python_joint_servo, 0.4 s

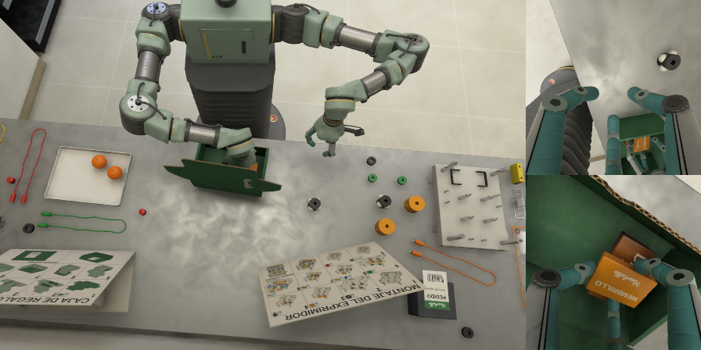R joints 101 6 -105 94 127 -90 31, 460 43 59, 0 0 -100, 17 99 0, 57, tips 0 -34 146, 33 19 146, -32 19 146. L joints 116 64 -101 123 134 -108 -72, 416 311 160, 14 -1 -99, 96 26 13, 44, tips 0 30 147, 26 -15 147, -26 -15 147. Torso joints 330. Base. Camera 830 87 1149, -30 2 -95, 1 100 2
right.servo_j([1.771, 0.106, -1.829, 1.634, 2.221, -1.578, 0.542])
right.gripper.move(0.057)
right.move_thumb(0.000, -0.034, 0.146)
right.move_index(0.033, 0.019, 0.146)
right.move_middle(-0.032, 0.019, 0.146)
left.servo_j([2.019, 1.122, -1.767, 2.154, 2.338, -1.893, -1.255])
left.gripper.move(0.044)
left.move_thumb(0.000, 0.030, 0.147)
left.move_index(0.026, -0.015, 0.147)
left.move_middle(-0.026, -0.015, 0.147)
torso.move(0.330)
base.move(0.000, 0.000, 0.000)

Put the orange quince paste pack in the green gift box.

right.servo_j([1.766, 0.106, -1.831, 1.633, 2.215, -1.575, 0.541])
right.gripper.move(0.058)
right.move_thumb(0.000, -0.036, 0.146)
right.move_index(0.034, 0.020, 0.146)
right.move_middle(-0.033, 0.020, 0.146)
left.move_index(0.027, -0.015, 0.147)
